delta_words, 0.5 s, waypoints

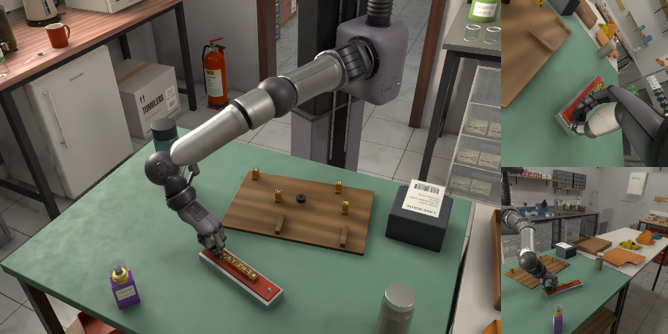R -121 707 677, 0 100 0, 80 0 -60, 22, tips 13 22 105, 20 56 106, 5 56 106, -9 34 55. Base. Camera 749, -3 59 80, 100 5 0

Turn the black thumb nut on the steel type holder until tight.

R right 1 up 1 near 1 cw 22 close 19t501510498i499492499m500494499r500500499 B500500500
